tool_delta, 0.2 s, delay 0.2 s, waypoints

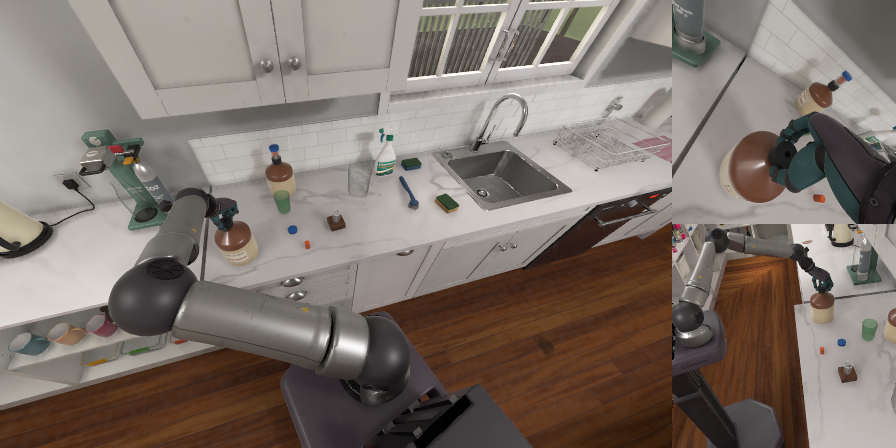R -385 645 553, 0 100 -1, -3 1 100, 33, tips 16 21 124, 24 69 125, 6 70 125, -9 40 60, -21 40 55. Base. Camera 833, 0 76 65, 100 0 0

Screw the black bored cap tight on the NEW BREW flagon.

R501500497498500593486t499507499i500497500m501496499r500500498l500501499 B499500500
